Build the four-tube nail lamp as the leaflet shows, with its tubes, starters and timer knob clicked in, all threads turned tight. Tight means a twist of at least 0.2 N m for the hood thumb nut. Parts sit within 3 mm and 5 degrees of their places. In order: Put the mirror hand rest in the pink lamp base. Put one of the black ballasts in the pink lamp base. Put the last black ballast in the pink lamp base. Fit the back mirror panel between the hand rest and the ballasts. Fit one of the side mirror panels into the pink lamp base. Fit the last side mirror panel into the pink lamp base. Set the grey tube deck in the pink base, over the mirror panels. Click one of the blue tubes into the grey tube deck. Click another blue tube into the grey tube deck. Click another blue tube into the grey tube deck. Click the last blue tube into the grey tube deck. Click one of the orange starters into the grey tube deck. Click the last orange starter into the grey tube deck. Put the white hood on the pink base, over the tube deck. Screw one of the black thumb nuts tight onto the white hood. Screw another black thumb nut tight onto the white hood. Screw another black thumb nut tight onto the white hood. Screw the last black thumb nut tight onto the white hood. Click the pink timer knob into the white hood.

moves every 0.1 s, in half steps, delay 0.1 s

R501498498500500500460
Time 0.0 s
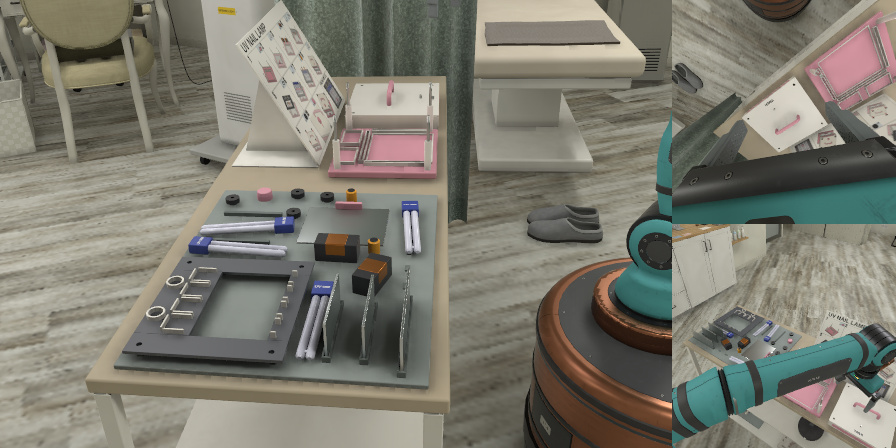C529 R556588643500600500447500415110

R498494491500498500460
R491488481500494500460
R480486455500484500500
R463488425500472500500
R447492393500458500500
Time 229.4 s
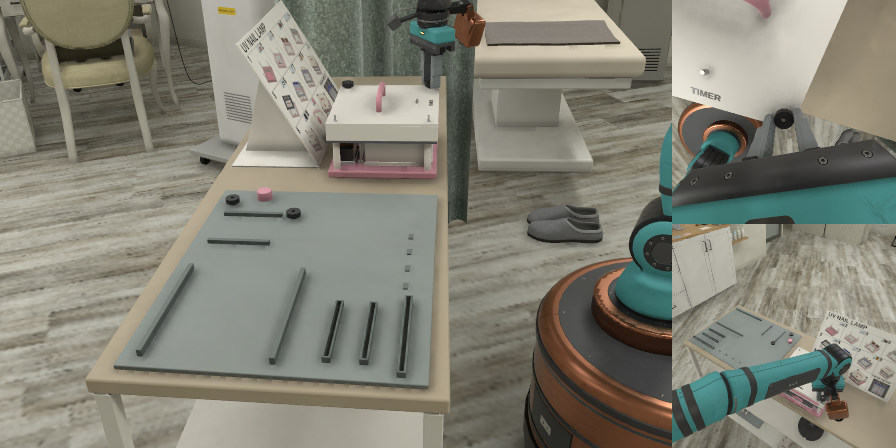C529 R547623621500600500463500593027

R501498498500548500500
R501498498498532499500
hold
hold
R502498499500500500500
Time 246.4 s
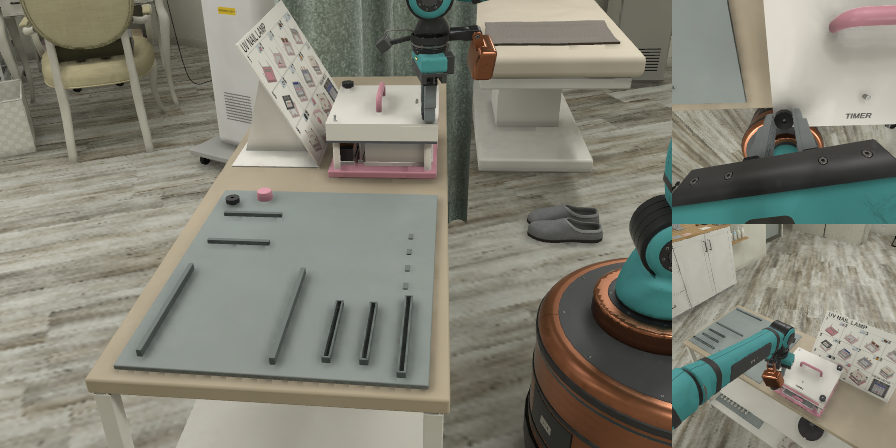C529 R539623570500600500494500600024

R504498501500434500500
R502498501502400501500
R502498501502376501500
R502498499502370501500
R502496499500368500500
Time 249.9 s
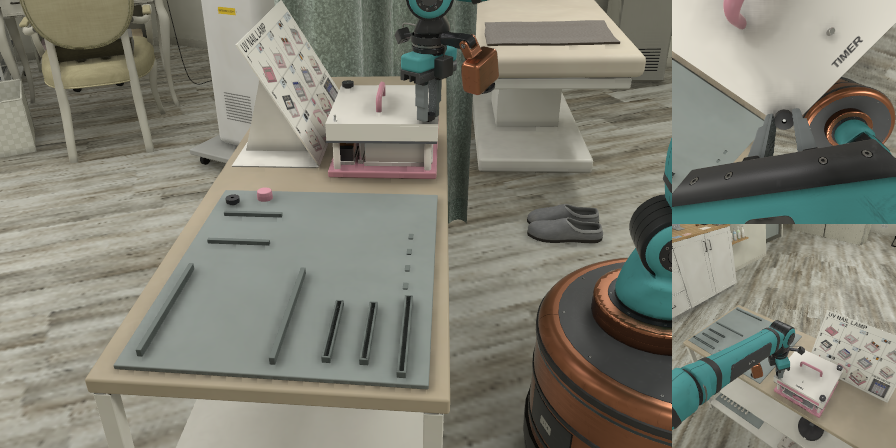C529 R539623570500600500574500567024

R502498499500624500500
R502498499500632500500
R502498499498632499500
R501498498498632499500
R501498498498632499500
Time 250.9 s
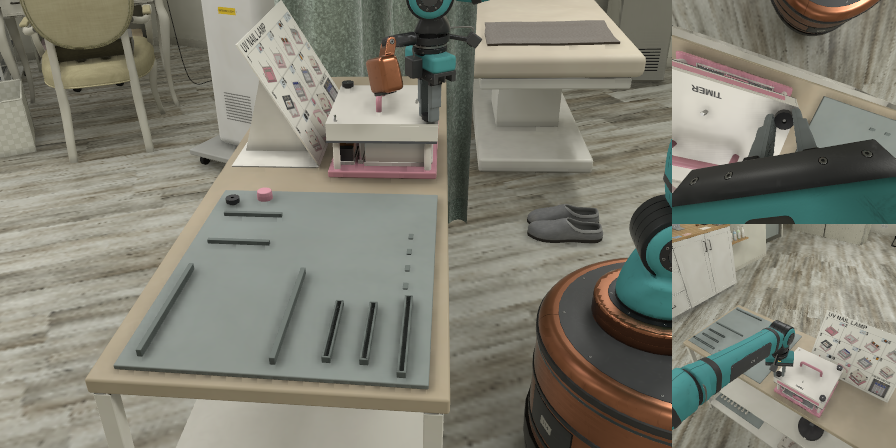C529 R540623570501600500530500405024

R498498499499632502500
R498498501499632502500
R498498501500632500500
R499498502500632500500
R499498502502632501500
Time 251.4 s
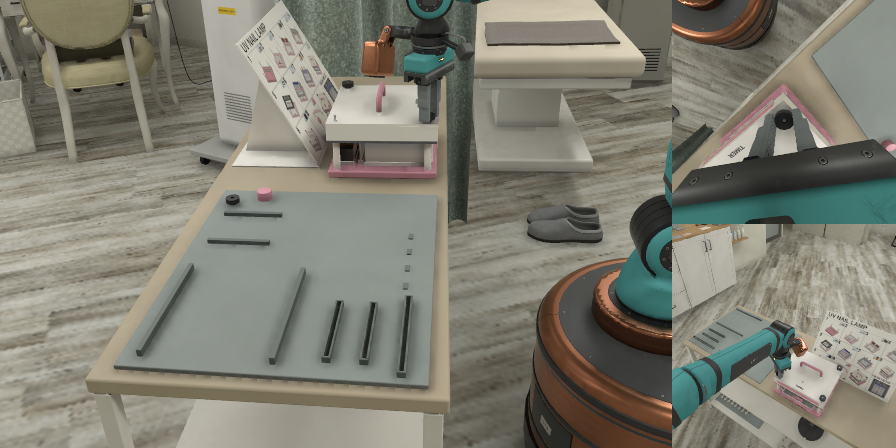C529 R539623569501600499433500426024

R499498502502632501500
R499498502502632501500
R499498504502632501500
R501498504502632499500
R501498504502632499500
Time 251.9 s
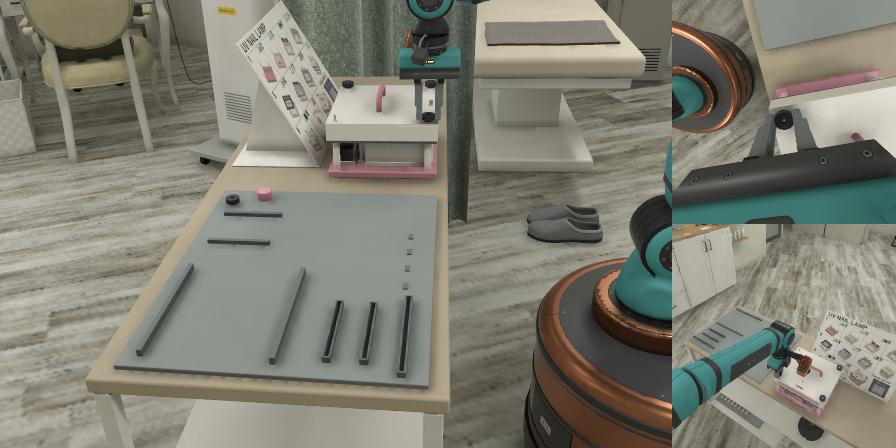C529 R539623569500600499402500520024

R501498502501632498500
R501498502501630498500
R501498502501630498500
R503498503501624498500
R503498503501586498500
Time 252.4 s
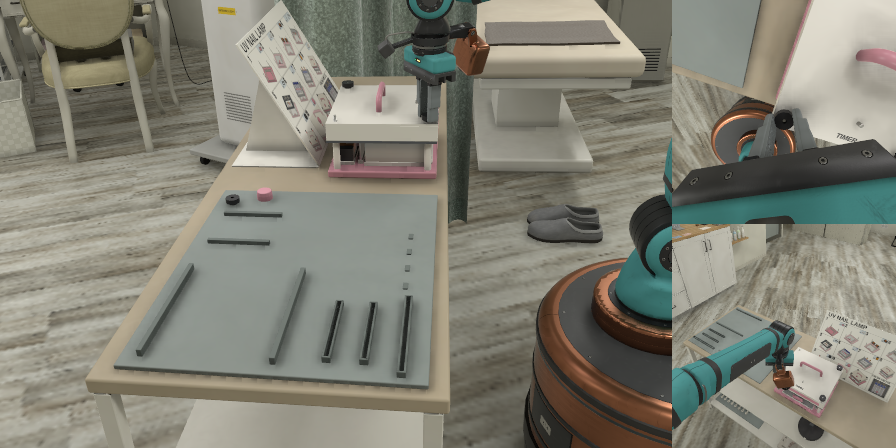C529 R539623570500600500467500594024

R504498501500542500500
hold
hold
hold
R504498501500488500511
R504498501500472500500
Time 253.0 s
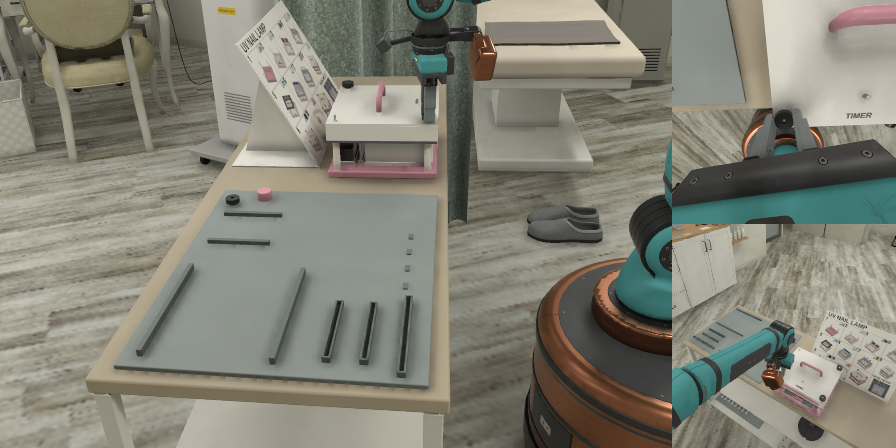C529 R539623570500600500495500600024

R502498501500436500500
R502498501500406500500
R502498501500384500500
R502498501500378500500
R502498501500378500500
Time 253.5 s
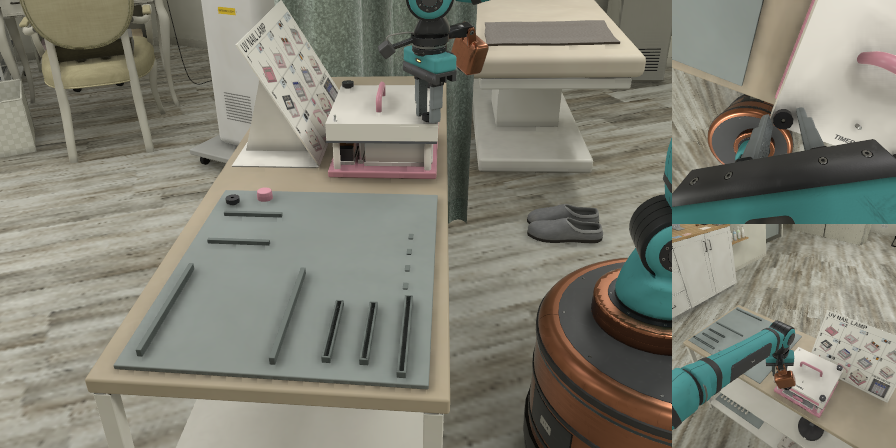C529 R539623570500600500446500584035

R502498501502378501500
R502496499501378502500
R502496499501378502500
R502498499500378500500
R502498501500378500500
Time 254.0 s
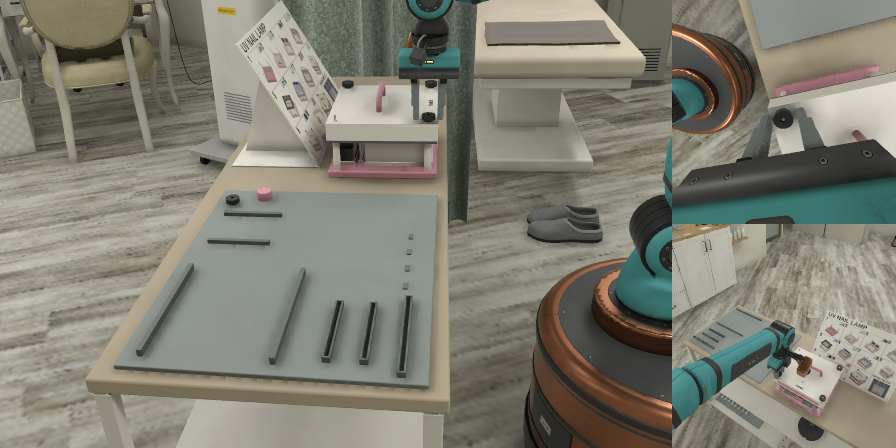C529 R539623570500600500400500503035

R502498501500378500500
R502498501499380502500
R502498499499380502500
R502498499499378502500
R502498501499378502500
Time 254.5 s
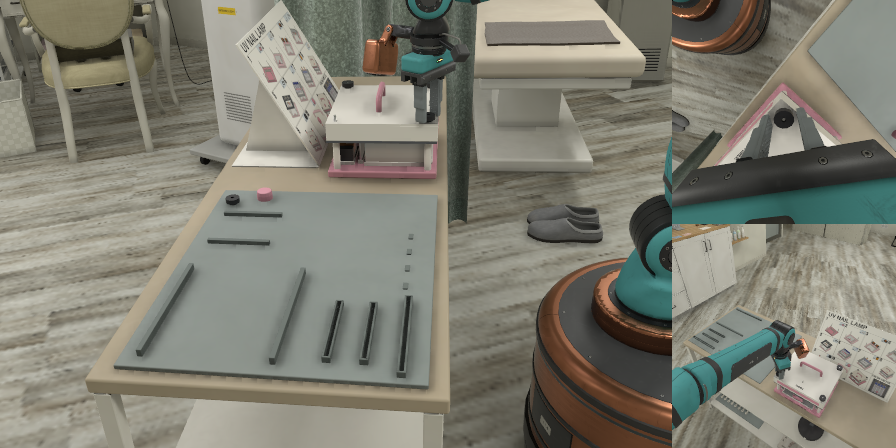C529 R539623570500600500440500420035

R502498501500378500500
R502498501500378500500
R502498501500378500500
R502498501499378502500
R502498501499380502500
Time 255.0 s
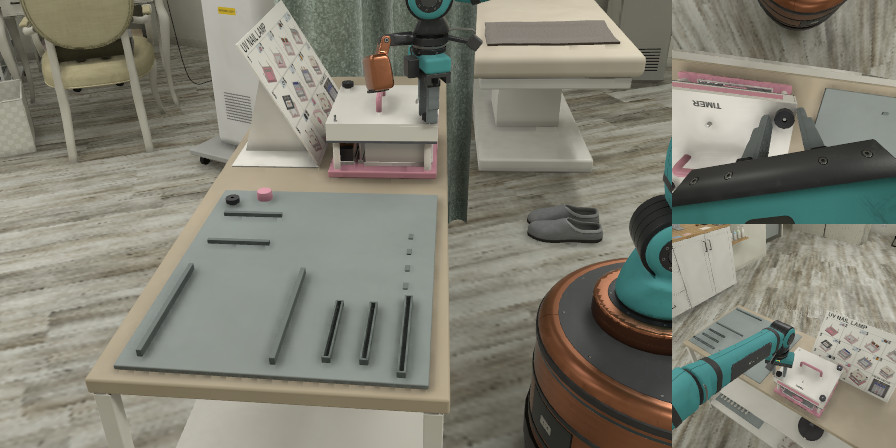C529 R539623570500600500531500405035

R502496499500380500500
R502496499500378500500
R500498500500378500500
R502498501500386500500
R502498501500422500500
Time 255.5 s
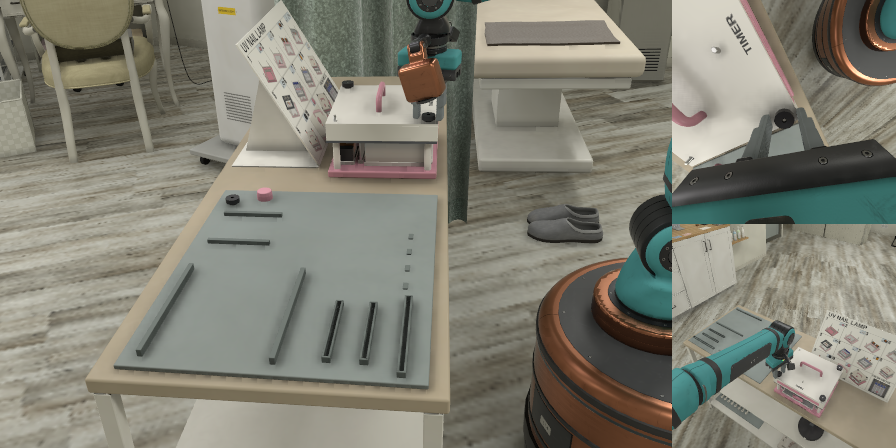C529 R539623570500600500596500471035

R502498499500462500500
hold
hold
R502498501
R502498501500502500465
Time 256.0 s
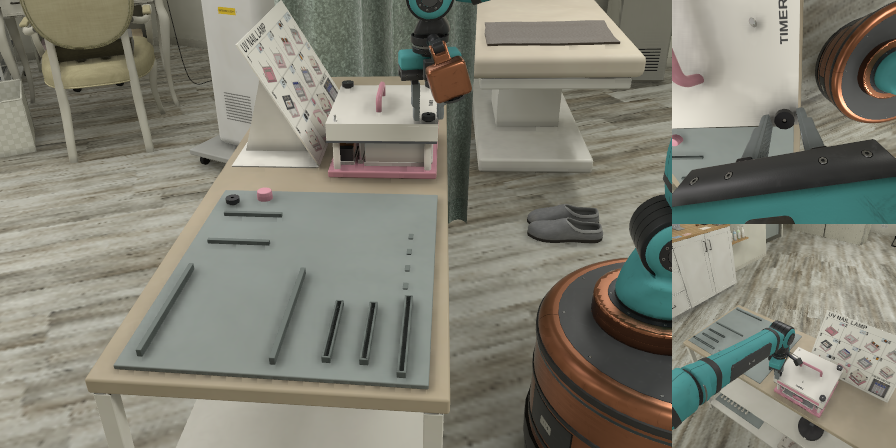C529 R539623570500600500600500505035

R502498501500512500500
R502498501500528500500
R500498500500562500500
R500498500500594500500
R500498500500614500500
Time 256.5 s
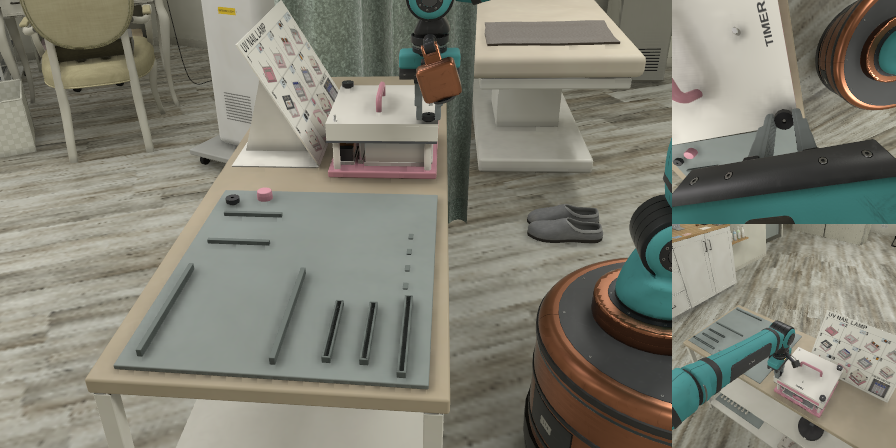C529 R539623570500600500598500481024

R500498500500622500500
R500498500500622500500
R500498500500624500500
R500498500500622500500
R500498500500624500500
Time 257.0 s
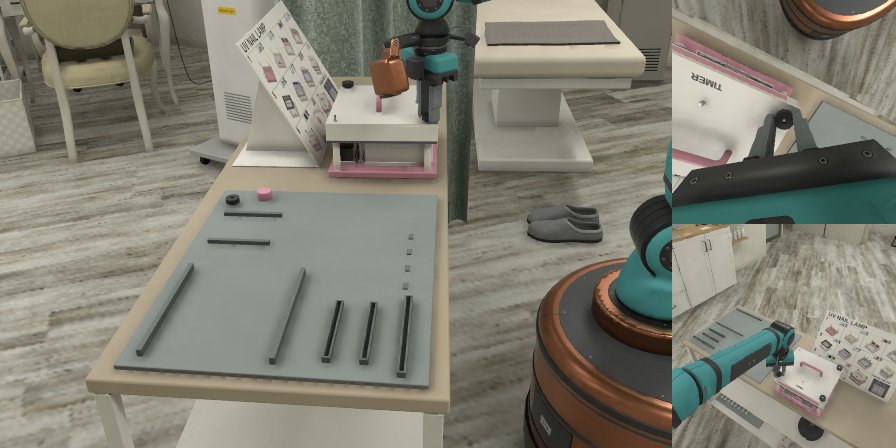C529 R539623570500600500542500409024

R500498500500622500500
R500498500500624500500
R499498502500622500500
R499498502500624500500
R499498502500622500500
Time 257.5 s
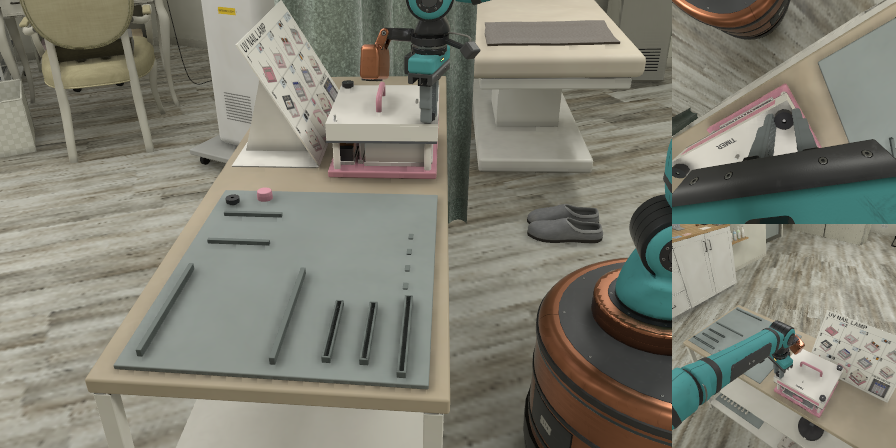C529 R539623570500600499450500413024

R499498502502624501500
R499498502502622501500
R499498502502622501500
R499498502500622500500
R501498502500624500500
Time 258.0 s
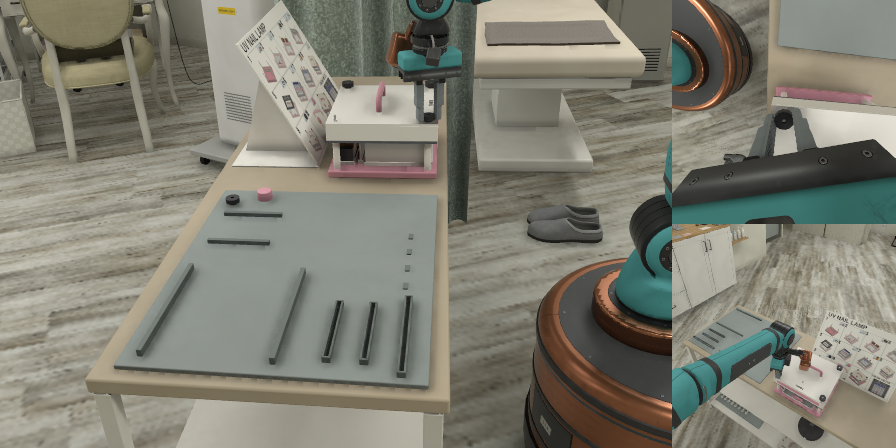C529 R539623569500600499400500491024

R501498502500624500500
R501498502501624498500
R501498502501622498500
R501498502501622498500
R501498502501622498500
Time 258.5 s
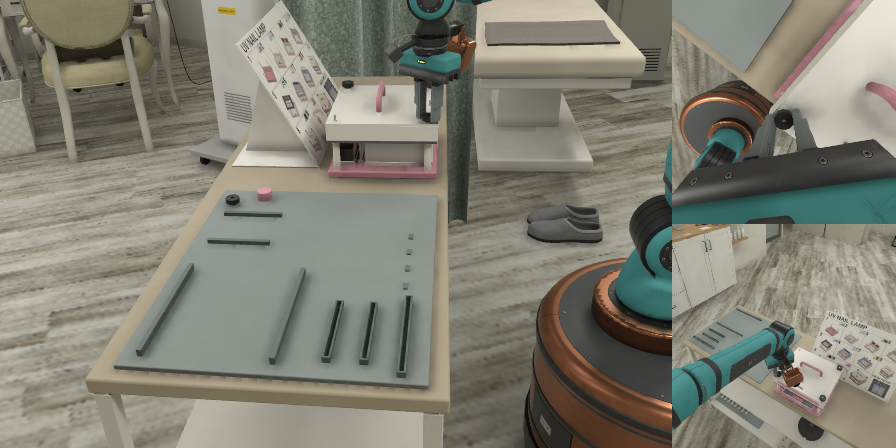C529 R539623570499600500436500576024

R501498502498616499500
R501498502498580499500
R502498501498540499500
hold
hold
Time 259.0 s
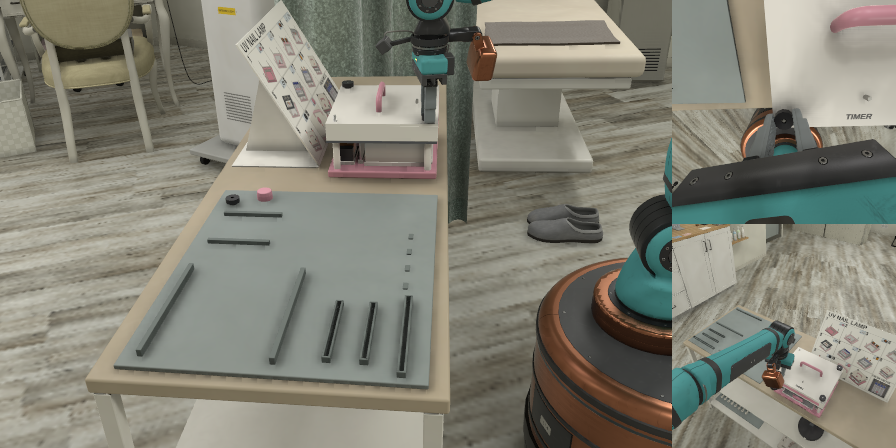C529 R539623570500600500494500600024

hold
R502496501500488500511
R502496501500472500500
R502496501500438500500
R502498501500406500500
R502498501500386500500
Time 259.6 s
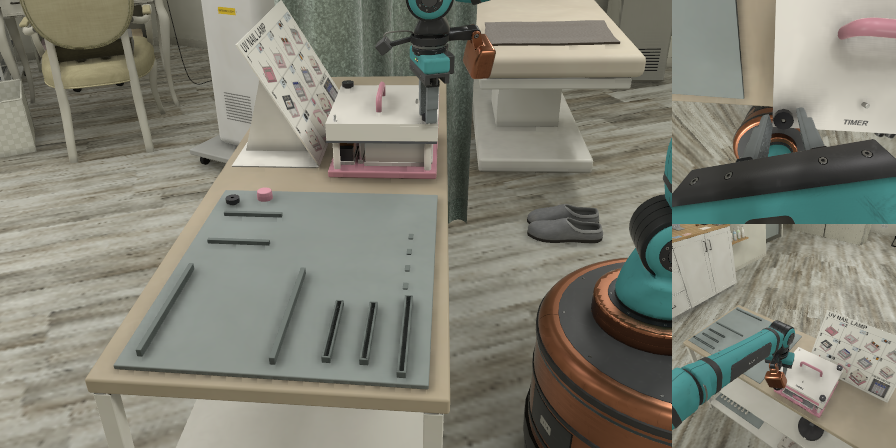C529 R539623570500600500478500598035

R502498501500378500500
R502498499500378500500
R502498499499378502500
R502498499499378502500
R502498501501378502500
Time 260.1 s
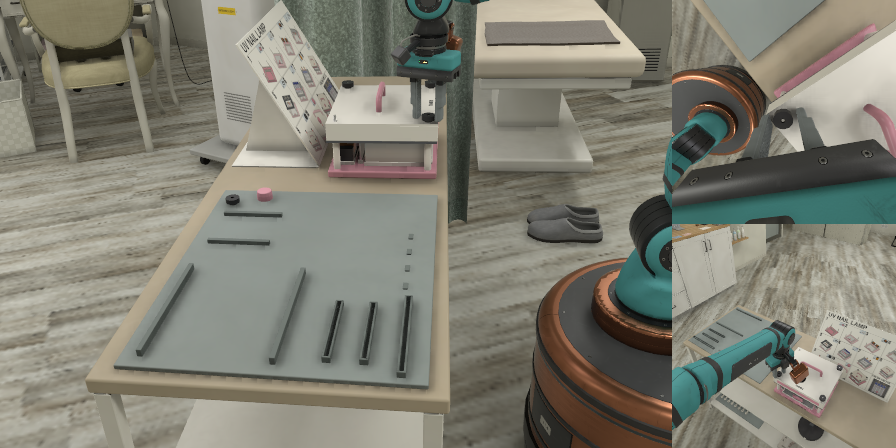C529 R539623570500600500409501541035

R502498501502378501500
R502498501502378501500
R502498501500378500500
R502498499499380502500
R502498499499380502500
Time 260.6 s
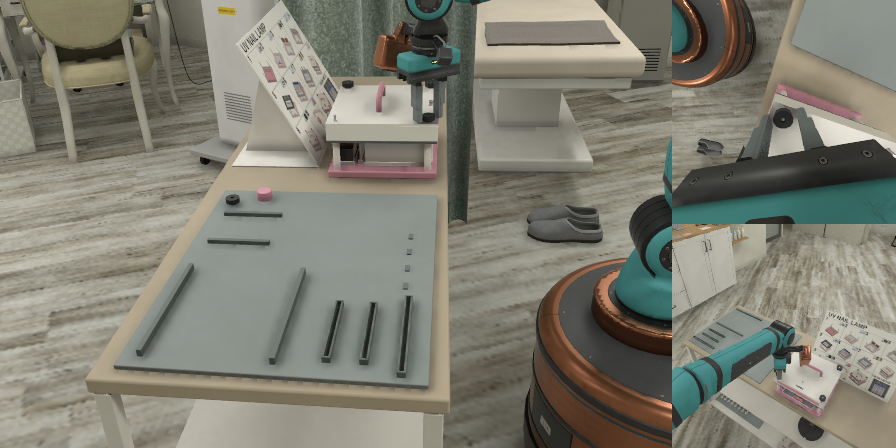C529 R539623570500600500415501448035

R504498499499378502500
R502498501500378500500
R502498501500378500500
R502496501500378500500
R502496501500378500500
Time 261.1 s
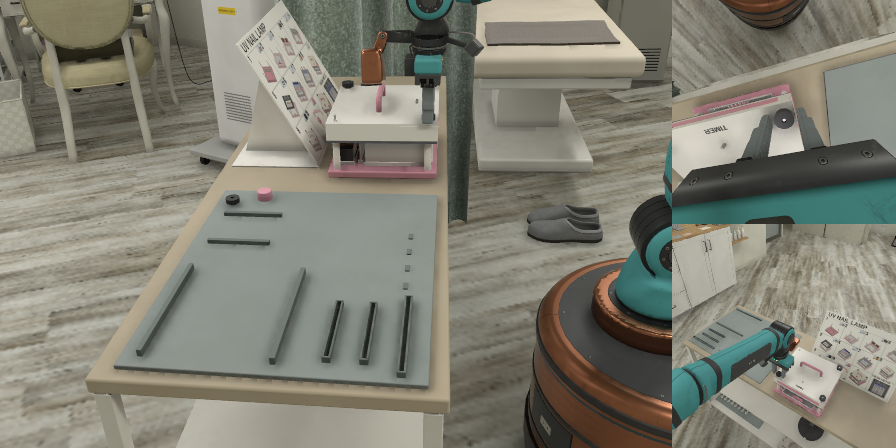C529 R539623570500600500493500400035

R502498501500378500500
R502498501500380500500
R502498501500380500500
R502498501500378500500
R502498501500378500500
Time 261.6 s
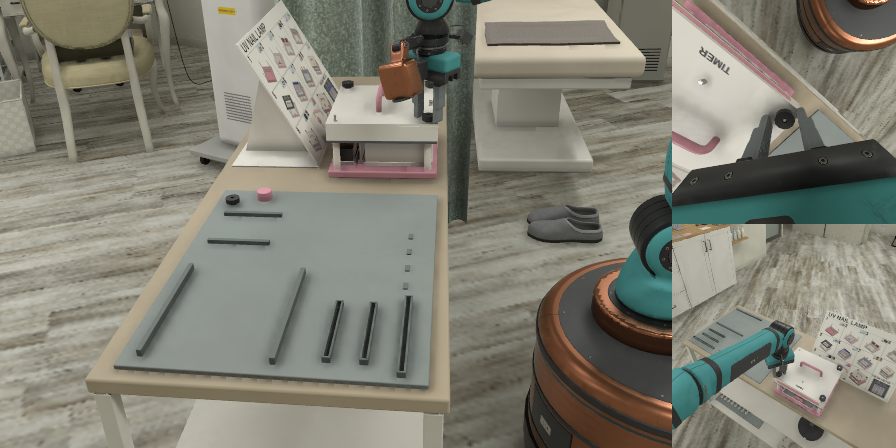C529 R539623570500600500578500437035

R502498499498386499500
R502498499498422499500
R501498498500462500500
hold
hold
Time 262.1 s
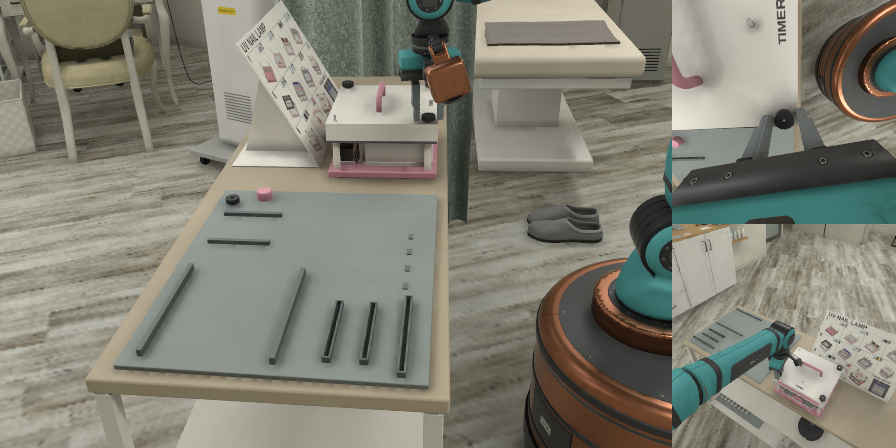C529 R539623570500600500600500505035

hold
R502498501500512500465
R502498501500528500500
R502498501500560500500
R502498501500590500500
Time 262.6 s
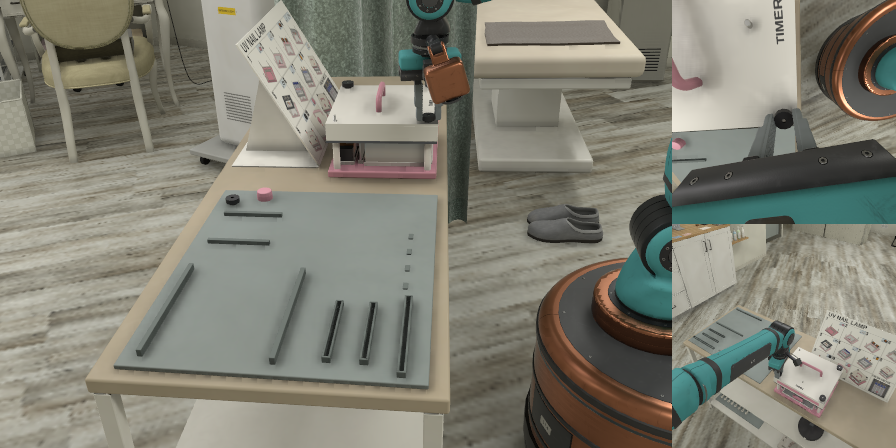C529 R539623570500600500600500499025

R502498501500612500500
R502498501500618500500
R502498501500618500500
R502498501500616500500
R502498501500618500500
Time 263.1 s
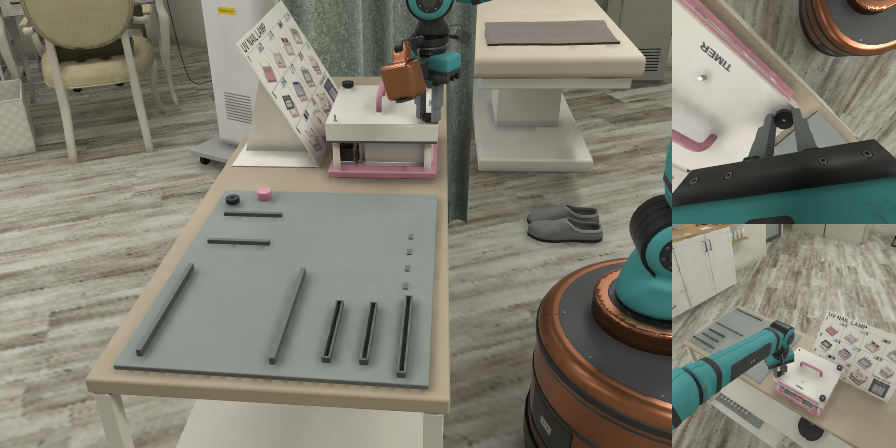C529 R539623570500600500568500427024

R502498501499618502500
R502498501499618502500
R502498501500616500500
R501498502500616500500
R501498502500616500500
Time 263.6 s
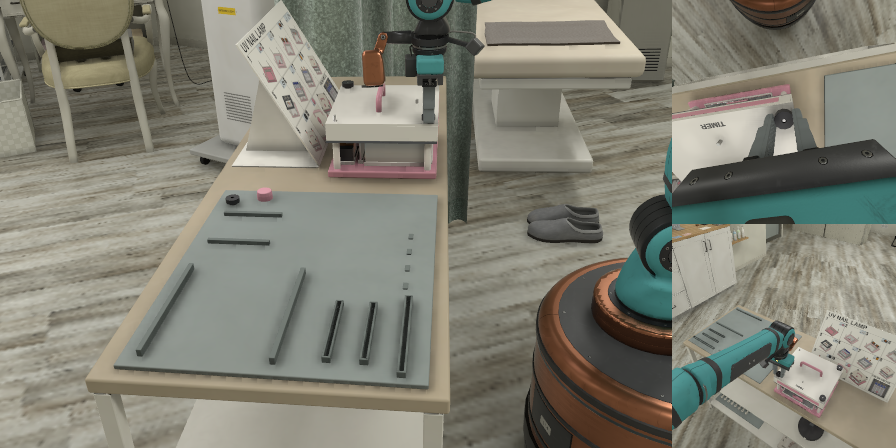C529 R539623570500600500483500401024

R501498502500618500500
R501498502500618500500
R501498502500616500500
R501498502500612500500
R501498502500596500500
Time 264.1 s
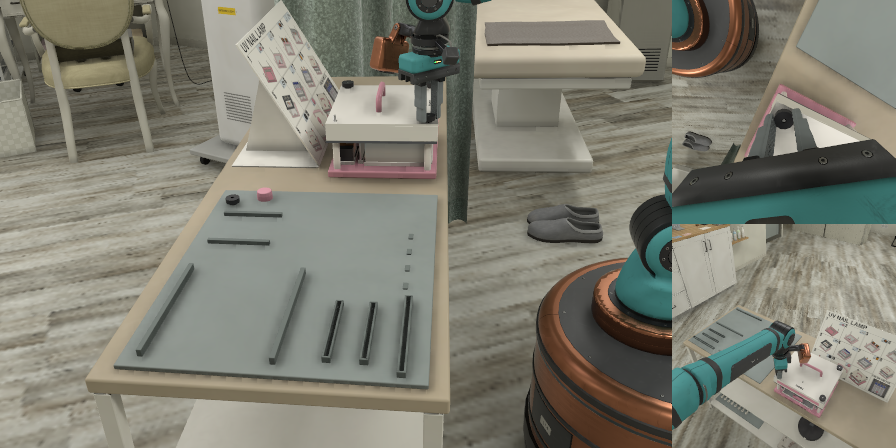C529 R539623570500600499411500454024

R501498502500578500500
R501496502500564500500
R501496502500556500500
R501496502500540500500
hold
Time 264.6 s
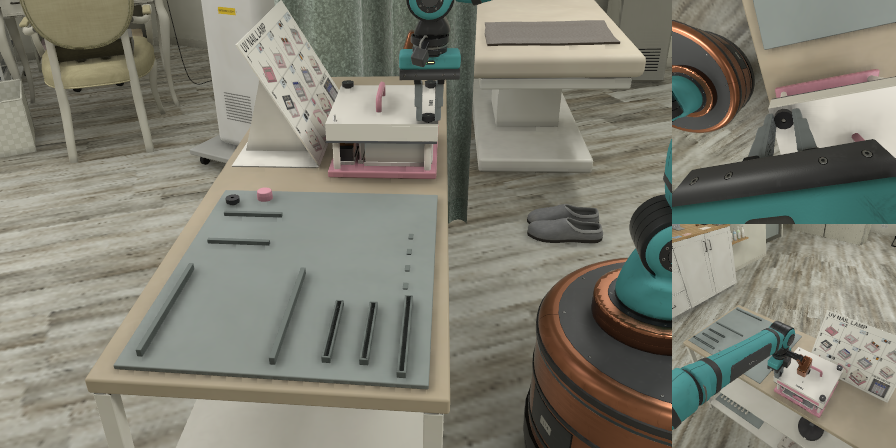C529 R539623570500600499401500514024

hold
hold
R502498501500500500500
hold
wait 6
R502498501500500500518
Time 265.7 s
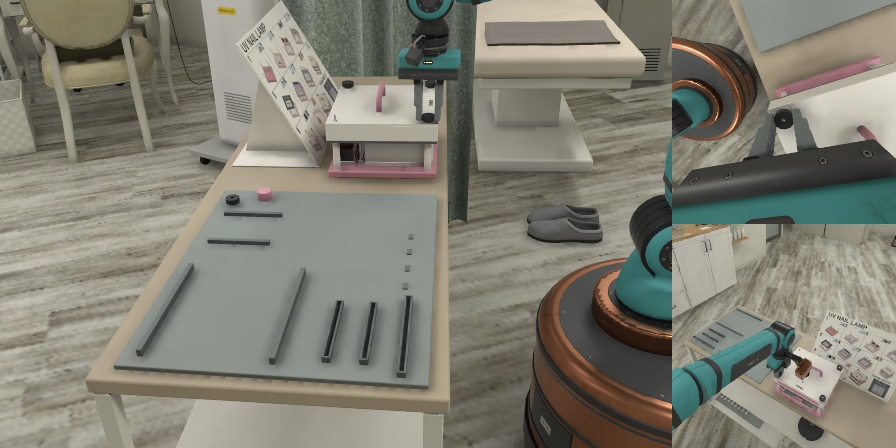C529 R539623570500600499402500522024

hold
hold
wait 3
R502482501502500501500
R496468499502498501500
R473452492502484501500
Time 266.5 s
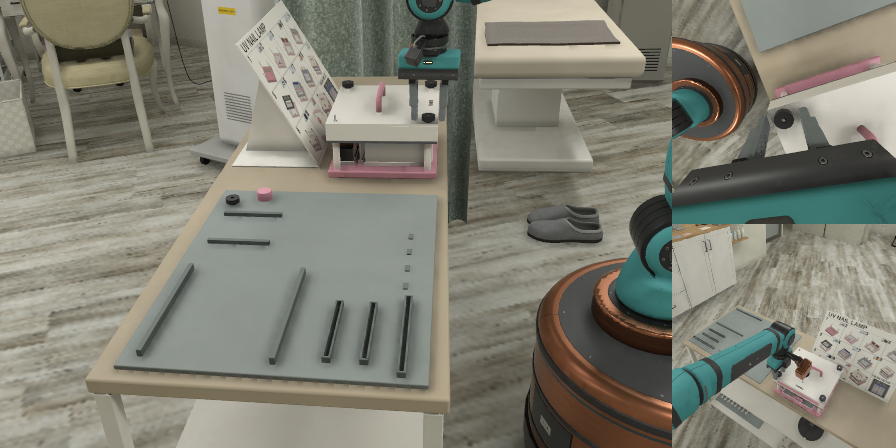C529 R539623570500600499402500522042

R442452485500466500500
R405464477500440500500
R382482470500420500500
R375494466500408500500
R378498467500404500500
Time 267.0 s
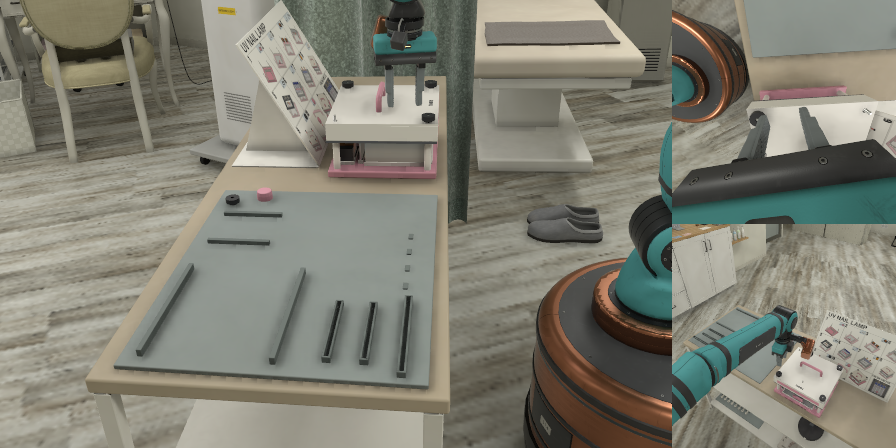C529 R524614566500600500400500490042

R388496470499402502500
R392498471499402502500
R395498474499402502500
R397498475499402502500
R397500475498402501500
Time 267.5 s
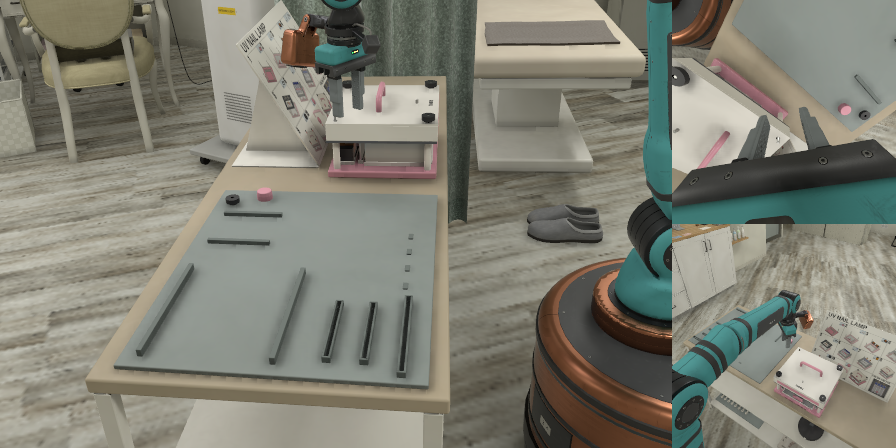C529 R498614559501600501435501424042

R399502475498404501500
R398508473499404502500
R398514473499404502500
R394524472499402502500
R391534475500404500500
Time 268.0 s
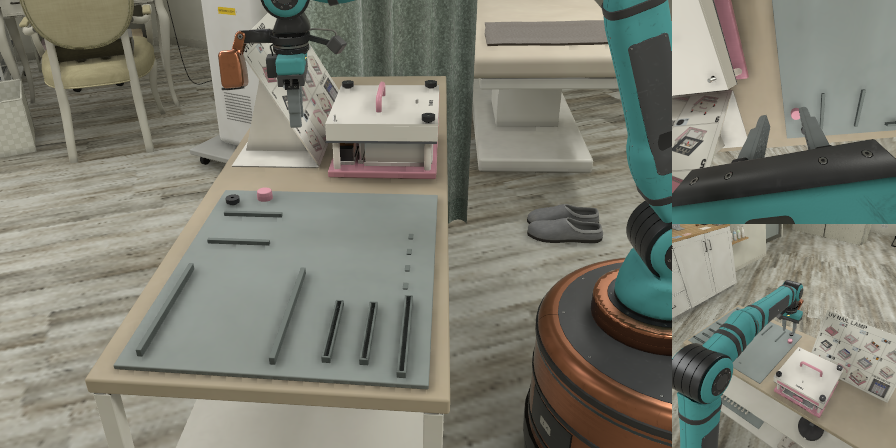C529 R474616553500600500506500400042

R391550473499406502500
R395564474499410502500
R411576476499428502500
R430582482500448500500
R457576490500472500500
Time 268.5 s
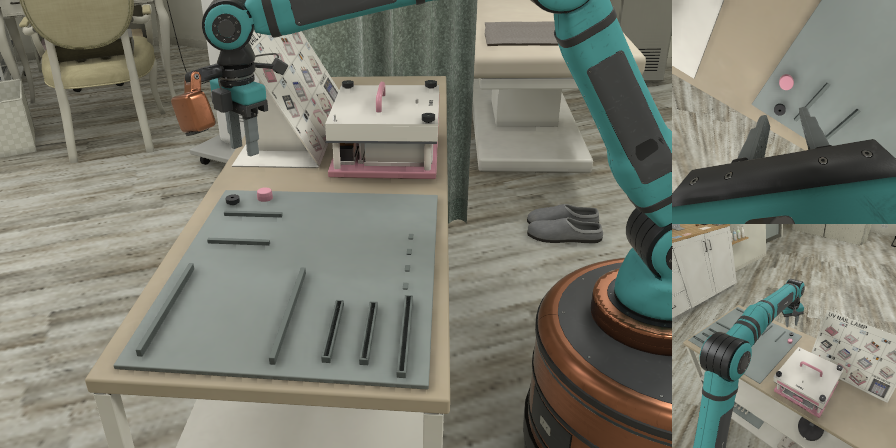C529 R450628547500600500570500429042

R476566495
R492546498
R499530498
R502514499
R502504501
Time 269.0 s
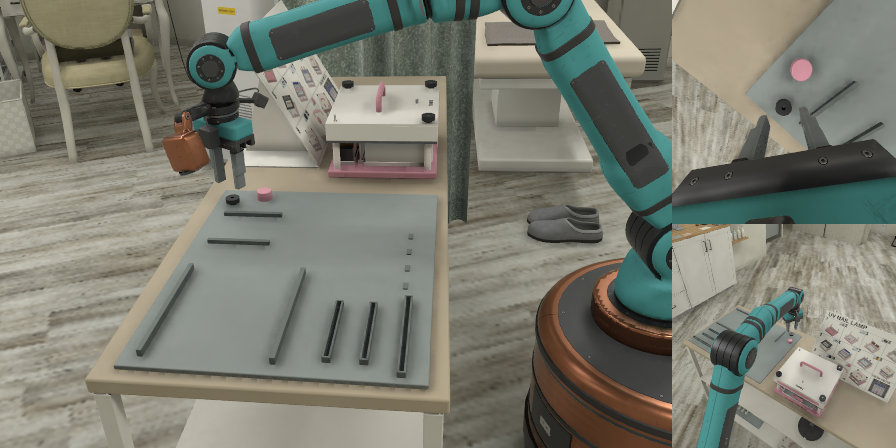C529 R444643545500600500579500438042

hold
hold
R502504501
R501514502
R501528502
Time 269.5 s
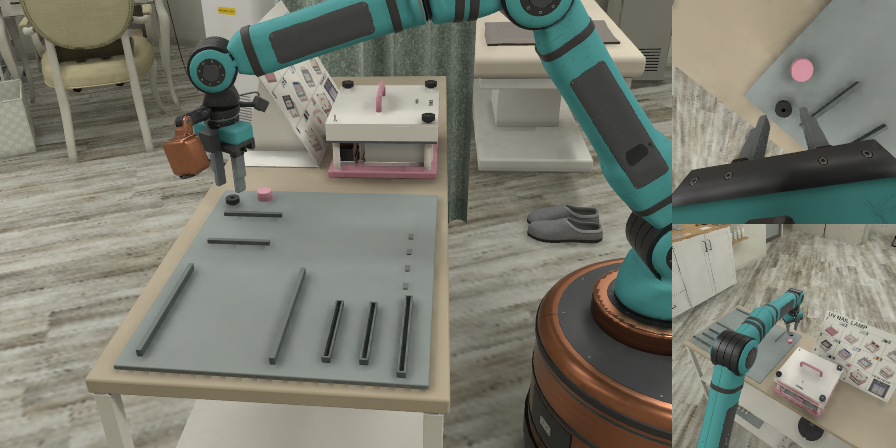C529 R444644545500600500578500438042

R501534502
R504530501
R504520501
hold
R502500501
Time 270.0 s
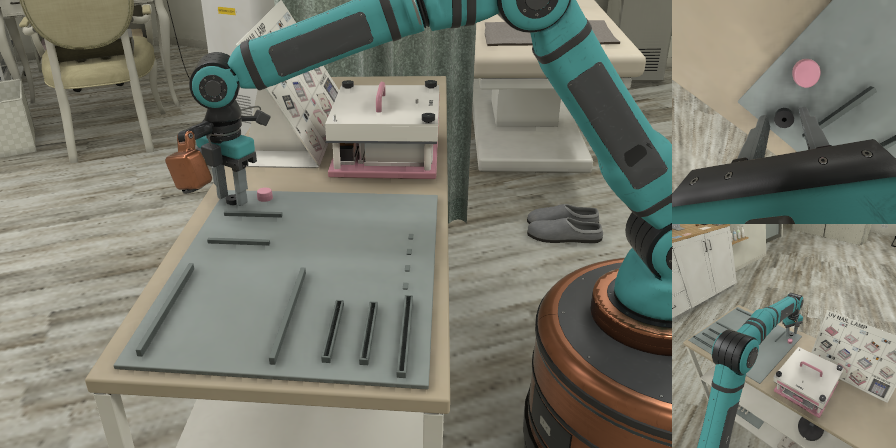C529 R444651546500600500578500438042

hold
hold
R502498501500500500460
R502496501500500500460
R502496501500500500470
hold
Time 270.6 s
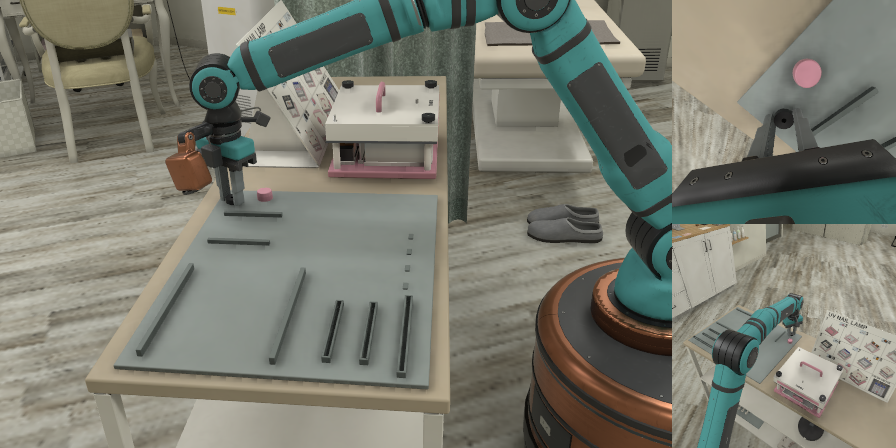C529 R443651546500600500578500438026

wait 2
R504482501
R506464502
R515428506499496502500
R527402514499488502500
R548386528500462500500
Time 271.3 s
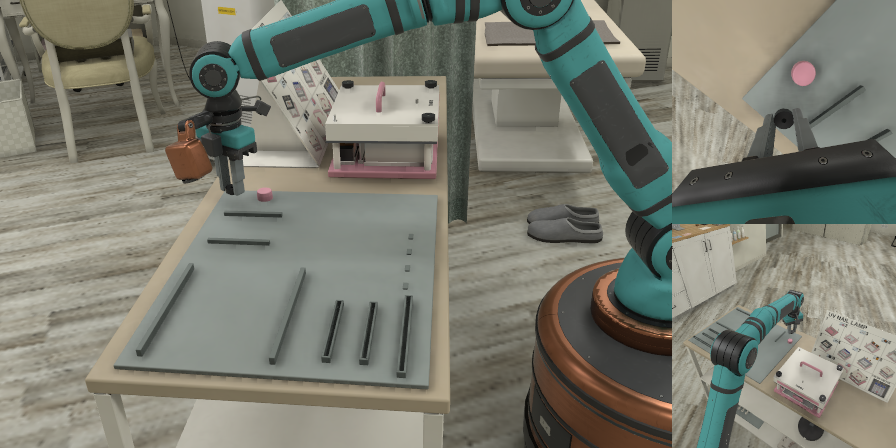C529 R445644546500600500579500439026

R564390539500434500500
R574408546500412500500
R578426545501404498500
R578444545501402498500
R578454547501402498500
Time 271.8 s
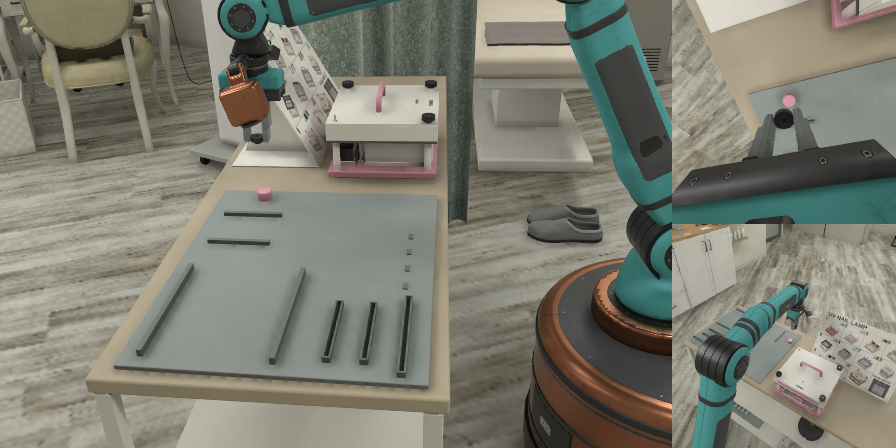C529 R459623555499600500600501492026

R580464548500402500500
R584470549500402500500
R586476550502402501500
R587482552502406499500
R583488551502416499500
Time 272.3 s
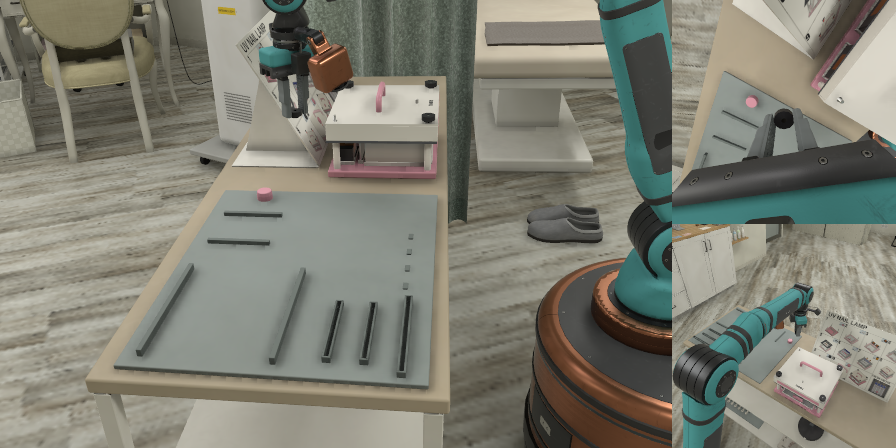C529 R477616566499600499577501564026

R578496547501426498500
R569504541501442498500
R559512534500456500500
R538518521502476501500
R519518512
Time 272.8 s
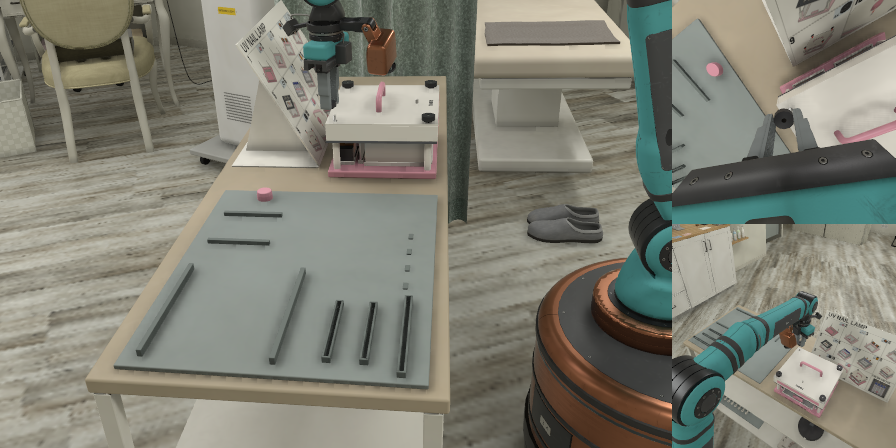C529 R493616575500600499537501593026

R505514504
hold
R502498499500500500500
hold
hold
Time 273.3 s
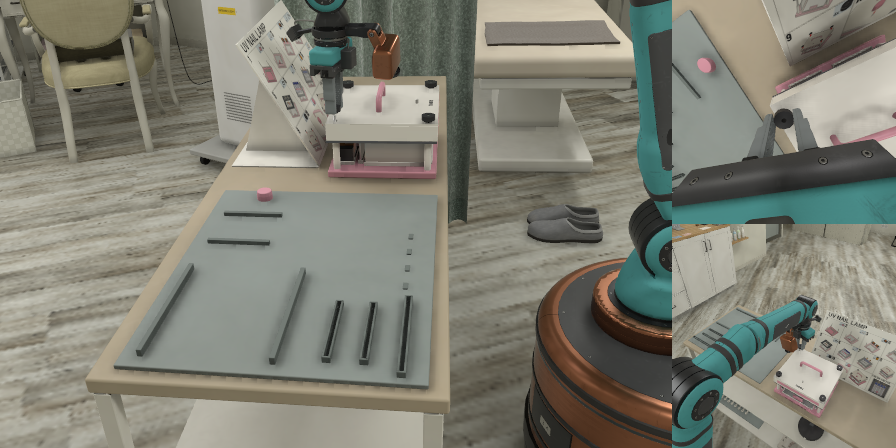C529 R494619576500600500535500594026

R502498501
hold
R504500501
R504504501
R504508501
R502510501
R502510501
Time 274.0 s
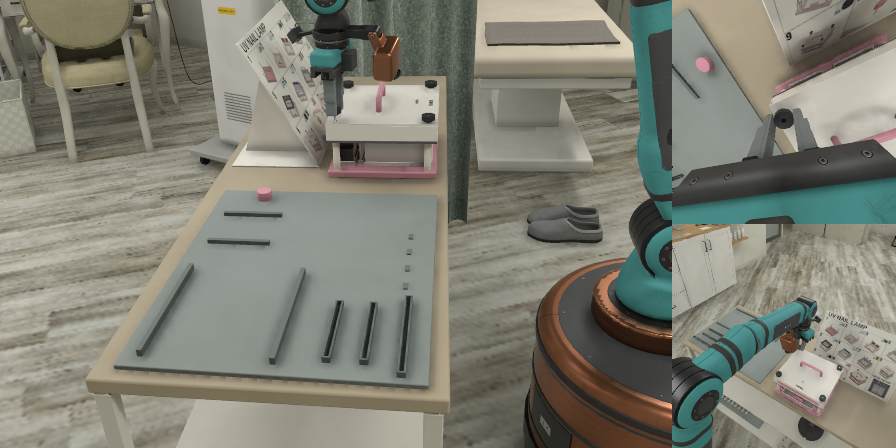C529 R494620576500600500535500594026

R502510499
R502508499
R502504501
hold
hold
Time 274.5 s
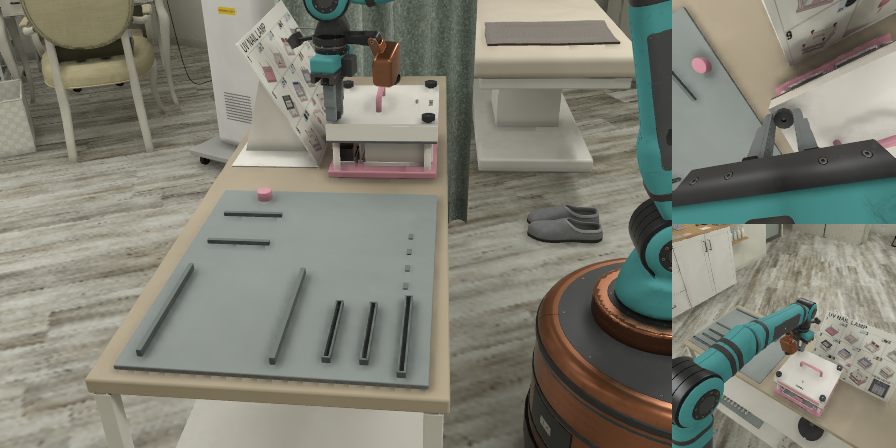C529 R494622576500600500535500594026

R502500501498522499500
R502500501498550499500
R502500501500584500500
R502500501500608500500
R502500501499624502500
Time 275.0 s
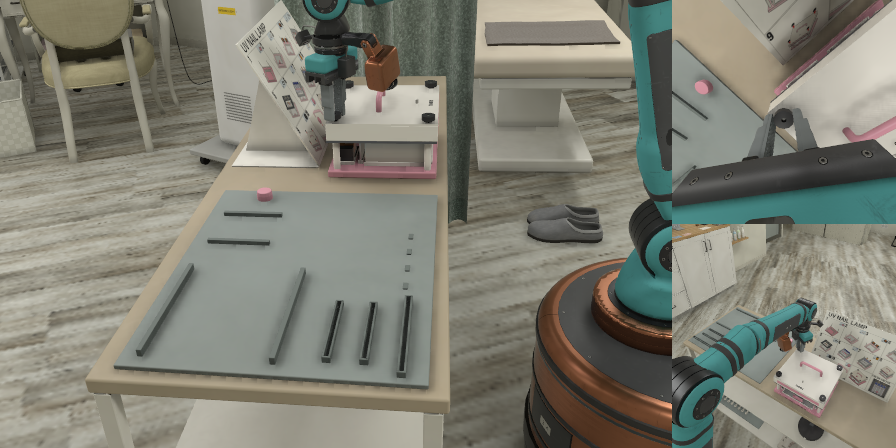C529 R494622576500600500565500576026

R502500501499628502500
R504500501499630502500
R504500501498630499500
R504500501498630499500
R504500501500628500500
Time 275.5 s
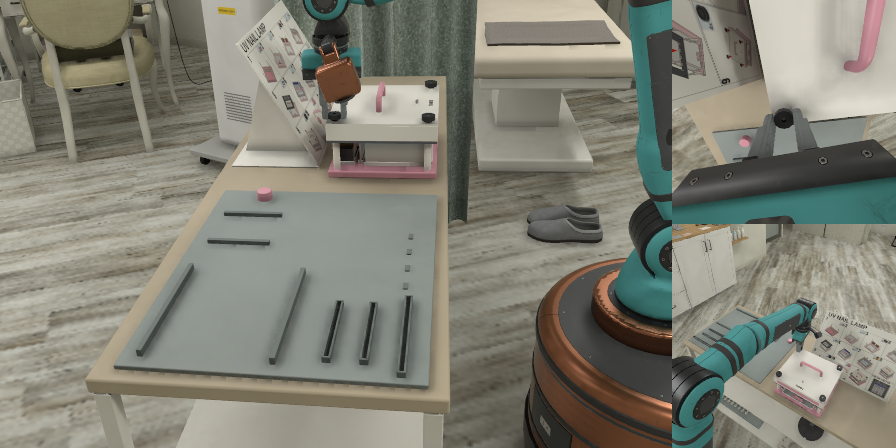C529 R494623576500600500599500486026

R504500501500628500500
R504500501500628500500
R504500501500630500500
R504500499500630500500
R504500499500630500500
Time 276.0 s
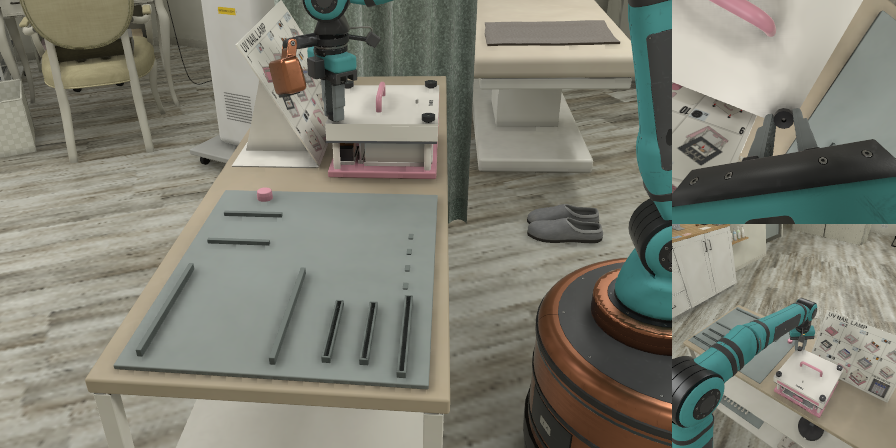C529 R494623576500600500542500409026

R504500499500628500500
R504500499500628500500
R504500499498630499500
R504500499498630499500
R504500499498630499500
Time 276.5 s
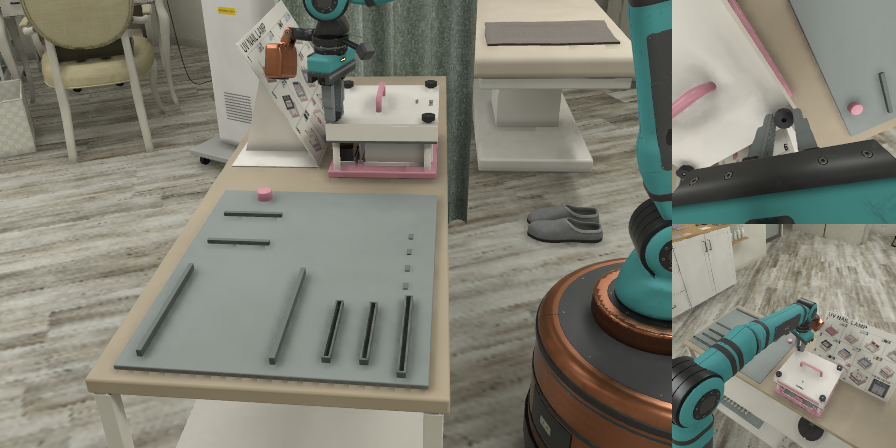C529 R494623576500600500445500416026

R504500499500628500500
R504500499500628500500
R504500499500628500500
R504500499498630499500
R504500499498630499500
